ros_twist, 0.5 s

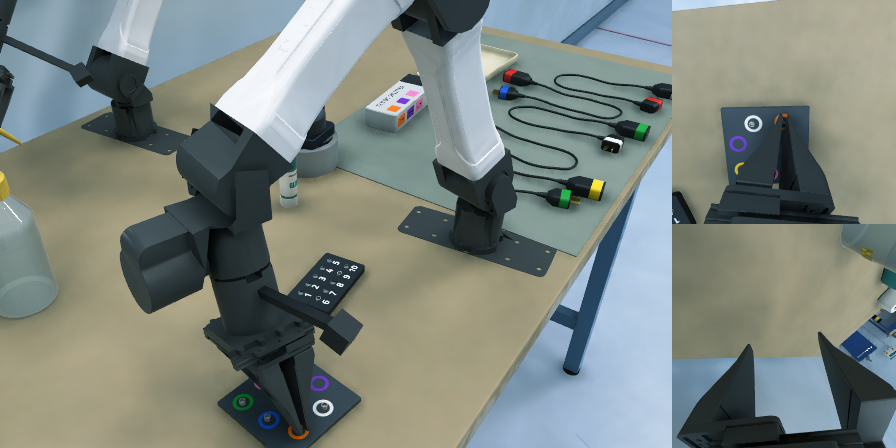R 309 -297 112, 64 2 -77, 53 72 45, 75. L 432 263 22, 15 32 -94, 91 -42 0, 6. Camera 744 481 517, -70 -40 -58, -50 87 0

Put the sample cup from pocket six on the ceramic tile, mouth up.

right_twist: {linear: {x: 0.000, y: 0.000, z: 0.000}, angular: {x: 0.00, y: 0.00, z: 0.00}}
right_gripper: {position: 0.075}
left_twist: {linear: {x: 0.000, y: 0.001, z: -0.001}, angular: {x: 0.01, y: 0.00, z: 0.00}}
left_gripper: {position: 0.016}
